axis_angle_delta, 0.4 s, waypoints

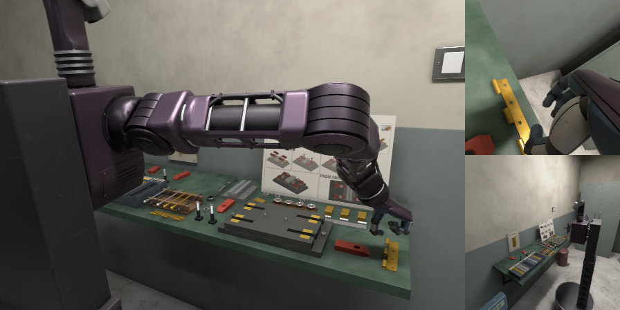R 330 -588 65, -1 0 -100, 41 -91 0, 15, tips 14 20 90, 14 59 92, 5 36 62, -8 34 55, -18 32 50. Base. Camera -365 -511 469, 87 40 -29, 40 -91 -5

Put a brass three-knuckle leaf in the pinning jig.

position: 0.9 0.0 0.1; rotation: 0.01 -0.04 -1.00 7.1; gripper: 1.5; thumb: 0.0 0.0 0.0; index: 0.0 0.0 0.0; middle: 0.0 0.1 0.0; ring: 0.0 0.0 0.0; little: 0.0 0.0 0.0
base: 0.0 0.0 0.0
